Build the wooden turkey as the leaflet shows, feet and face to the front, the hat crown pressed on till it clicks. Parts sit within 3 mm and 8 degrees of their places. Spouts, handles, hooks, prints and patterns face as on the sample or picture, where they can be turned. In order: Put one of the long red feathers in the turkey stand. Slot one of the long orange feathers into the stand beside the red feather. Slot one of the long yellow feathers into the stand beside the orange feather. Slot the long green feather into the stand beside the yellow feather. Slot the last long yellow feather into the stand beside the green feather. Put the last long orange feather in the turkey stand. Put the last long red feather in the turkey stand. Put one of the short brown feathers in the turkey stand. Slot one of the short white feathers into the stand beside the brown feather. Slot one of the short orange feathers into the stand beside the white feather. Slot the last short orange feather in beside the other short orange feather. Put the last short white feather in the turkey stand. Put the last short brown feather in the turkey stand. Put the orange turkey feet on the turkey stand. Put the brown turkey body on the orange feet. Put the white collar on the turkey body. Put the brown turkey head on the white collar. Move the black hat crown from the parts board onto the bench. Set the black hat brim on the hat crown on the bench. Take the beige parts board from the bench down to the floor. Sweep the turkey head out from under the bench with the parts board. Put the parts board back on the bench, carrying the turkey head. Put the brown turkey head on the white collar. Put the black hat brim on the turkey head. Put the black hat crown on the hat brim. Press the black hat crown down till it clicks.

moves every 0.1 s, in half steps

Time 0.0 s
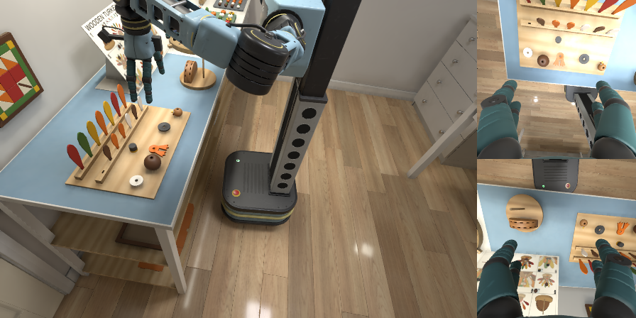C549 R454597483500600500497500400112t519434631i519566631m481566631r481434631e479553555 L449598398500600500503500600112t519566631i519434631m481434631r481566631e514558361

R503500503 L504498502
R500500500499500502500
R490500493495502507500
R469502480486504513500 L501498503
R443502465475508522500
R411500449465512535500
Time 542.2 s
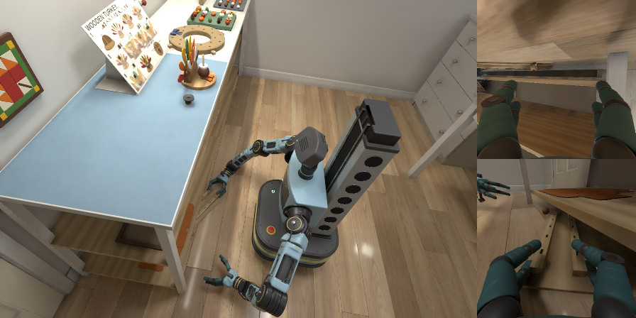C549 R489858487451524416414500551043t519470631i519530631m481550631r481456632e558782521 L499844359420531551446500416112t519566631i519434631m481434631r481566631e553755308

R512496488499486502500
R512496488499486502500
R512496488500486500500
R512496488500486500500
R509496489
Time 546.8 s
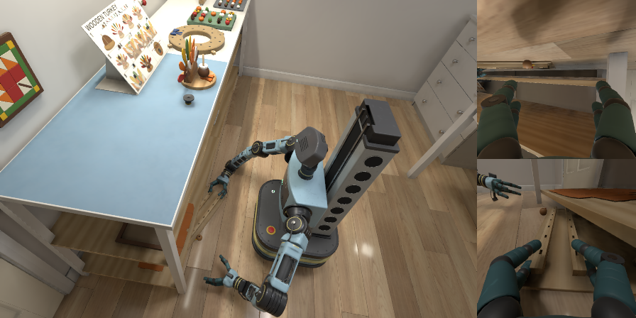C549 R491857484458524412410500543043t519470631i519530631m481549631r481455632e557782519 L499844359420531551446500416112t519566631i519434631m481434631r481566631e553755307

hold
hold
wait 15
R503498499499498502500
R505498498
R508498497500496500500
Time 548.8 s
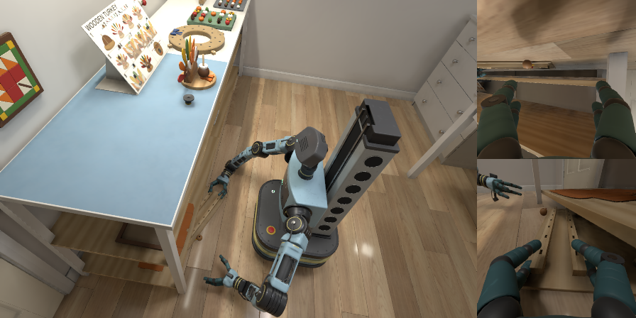C549 R492857484459524412409500542043t519470631i519530631m481549631r481455632e557783518 L499844359420531551446500416112t519566631i519434631m481434631r481566631e553755307

R508498497500494500500
R508498497500492500500
R509498495
R510496496500492500500
R510496496500492500500
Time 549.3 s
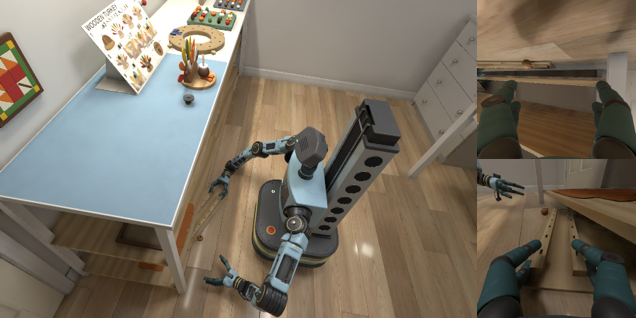C549 R493858483460524411409500541043t519470631i519530631m481550631r481455632e557783518 L499844359420531551446500416112t519566631i519434631m481434631r481566631e553755307

R510496496500490500500
R511496494500488500500
R511496494
R514496493500488500500
R514496493500488500500
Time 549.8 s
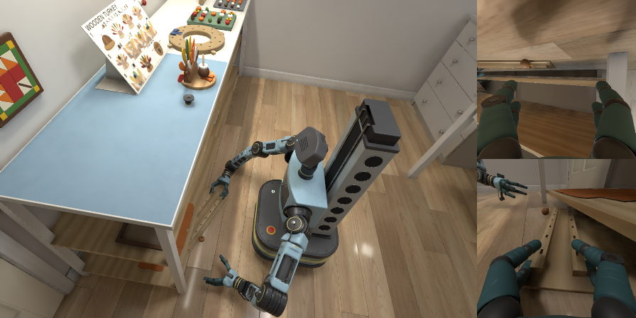C549 R494858483462524410408500539043t519470631i519530631m481550631r481456632e557783518 L499844359420531551446500416112t519566631i519434631m481434631r481566631e553755308

R514496493500486500500
R514496493500486500500
R512496492500486500500
R512496492500486500500
R512496492500486500500
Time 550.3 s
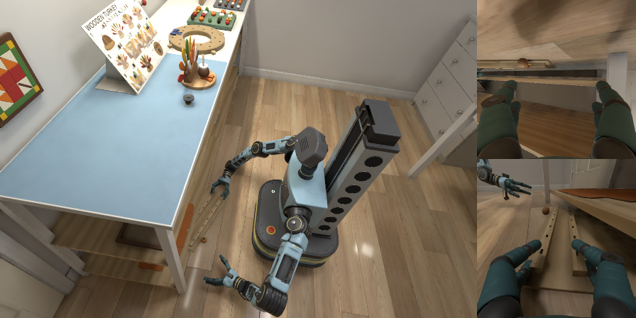C549 R496858482466524409406500535043t519470631i519530631m481550631r481456632e557783518 L499844359420531551446500416112t519566631i519434631m481434631r481566631e553755308

R514496493500486500500
R515496491500486500500
R515496491500484500500
R514496493
R514496493500484500500
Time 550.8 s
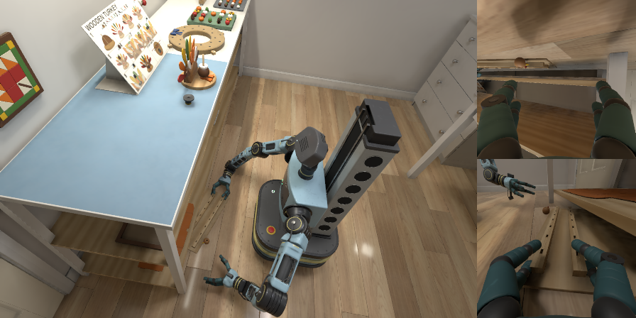C549 R497858482469524408405500532043t519470631i519530631m481550631r481456632e557783518 L499844359420531551446500416112t519566631i519434631m481434631r481566631e553755308

R514496493
R512496492500486500500
hold
hold
hold
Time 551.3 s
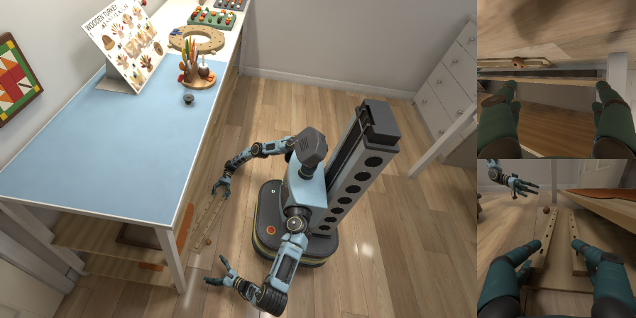C549 R498858481472524407404500529043t519470631i519530631m481550631r481456632e556783517 L499844359420531551446500416112t519566631i519434631m481434631r481566631e553755308

hold
hold
hold
hold
hold
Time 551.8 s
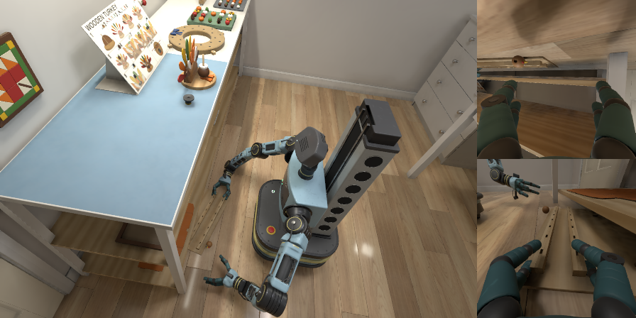C549 R498858481473524407404500528043t519470631i519530631m481550631r481456632e556783516 L499844359420531551446500416112t519566631i519434631m481434631r481566631e553755307

hold
hold
hold
hold
hold
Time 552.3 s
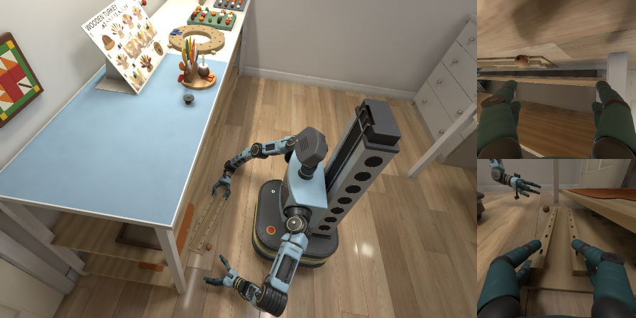C549 R499858481474524407404500527043t519470631i519530631m481550631r481456632e556783516 L499844359420531551446500416112t519566631i519434631m481434631r481566631e553755307

hold
hold
R503496499
hold
hold
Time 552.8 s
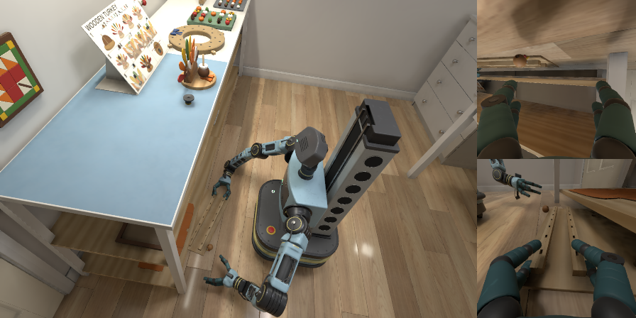C549 R499858481474524406404500527043t519470631i519530631m481550631r481456632e556783516 L499844359420531551446500416112t519566631i519434631m481434631r481566631e553755307

hold
hold
hold
hold
hold
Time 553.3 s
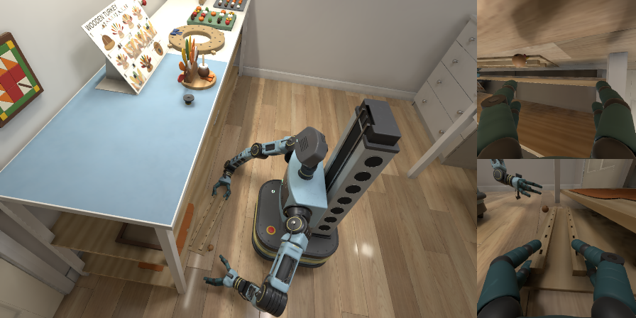C549 R499857481475524406403500526043t519470631i519530631m481549631r481455632e556783516 L499844359420531551446500416112t519566631i519434631m481434631r481566631e553755307

hold
hold
hold
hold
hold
